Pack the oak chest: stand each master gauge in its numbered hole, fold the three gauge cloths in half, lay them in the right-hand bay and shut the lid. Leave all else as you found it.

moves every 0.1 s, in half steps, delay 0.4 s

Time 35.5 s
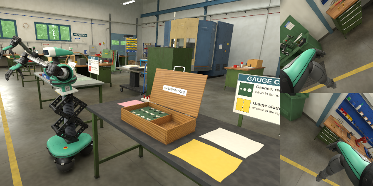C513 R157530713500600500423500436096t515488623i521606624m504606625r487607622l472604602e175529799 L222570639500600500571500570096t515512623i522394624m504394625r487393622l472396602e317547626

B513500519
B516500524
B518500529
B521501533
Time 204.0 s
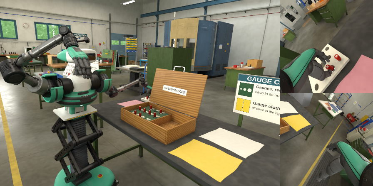C513 R431530465500600500575500434096t515488623i521606624m504606625r487607622l472604602e343529469 L531625709500600500406500466026t515474624i524433626m506433625r490459566l479461560e433604677

hold
Lt500497500i500504500m500503500
Lt500495500i500506500m500505500
Li500506500m500505500
Lt500496500i500506500m500505500
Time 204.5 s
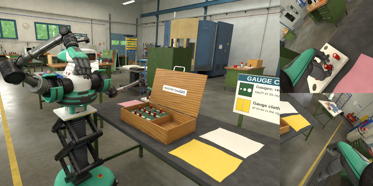C513 R431530465500600500575500434096t515488623i521606624m504606625r487607622l472604602e343529469 L531627709500600500406500466026t515474624i524433626m506433625r490459566l479461560e432605677

Lt500501500i500506500m500505500
Li500506500m500505500
Li500506500m500501500
Lt500498499i499502499m500501499
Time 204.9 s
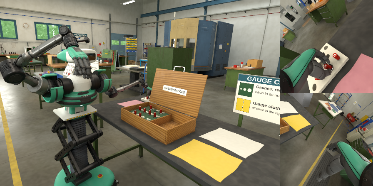C513 R431530465500600500575500434096t515488623i521606624m504606625r487607622l472604602e343529469 L531627709500600500406500466016t515470624i524439626m506438625r490459566l479461560e432605677

Lt500491498i499503498m500503498r500500499l500499499
Lt501486496i498505497m500506497r500500497l501500497
Lt501487497l501500497
Lt501489497r500500497l501500497
